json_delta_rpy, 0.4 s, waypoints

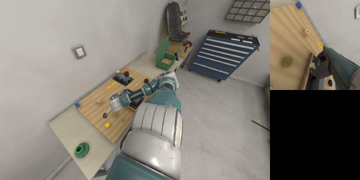R 357 -407 119, -15 -39 -91, 91 -41 2, 9, tips 17 29 124, 16 61 125, 7 45 62, -10 43 56, -22 42 51. Base. Head -68 49. Camera 80 -79 749, 24 -61 -75, -93 -37 0

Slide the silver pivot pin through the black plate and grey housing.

{"arm": {"position": {"x": -15.6, "y": -10.9, "z": -41.8}, "rotation": {"roll": -9.6, "pitch": 5.8, "yaw": 8.6}, "grip": 0.00, "thumb": {"thumb_x": 0.0, "thumb_y": 16.0, "thumb_z": -5.0}, "index": {"index_x": 2.2, "index_y": -15.4, "index_z": -5.2}, "middle": {"middle_x": 0.0, "middle_y": 0.1, "middle_z": 0.0}, "ring": {"ring_x": -0.5, "ring_y": -0.4, "ring_z": 0.5}, "little": {"little_x": 0.7, "little_y": -0.9, "little_z": 0.6}}, "base": {"forward": 0.0, "left": -0.1, "turn_left": 0.0}}
